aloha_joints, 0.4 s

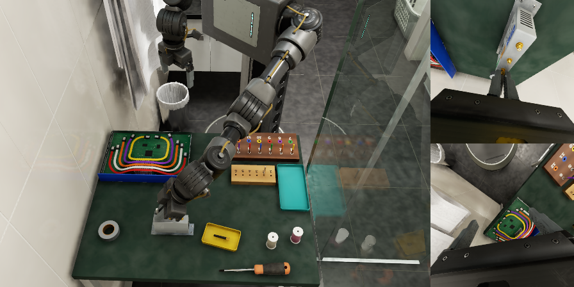R joints 142 -8 -129 101 -34 43 -158, 456 12 236, 0 0 -100, 0 100 0, 110. L joints 70 3 30 32 -14 -82 -47, 819 281 91, 40 -38 -84, 69 73 0, 8. Torso joints 654. Camera 1111 763 1077, -47 -42 -77, -66 75 0
[1.230, 0.052, 0.517, 0.550, -0.247, -1.430, -0.818, 0.08, 2.479, -0.133, -2.251, 1.760, -0.598, 0.748, -2.758, 1.00, 0.654]

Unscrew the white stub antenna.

[1.090, -0.025, 0.346, 0.860, -0.068, -1.441, -0.547, 0.00, 2.479, -0.133, -2.250, 1.760, -0.598, 0.748, -2.758, 1.00, 0.654]
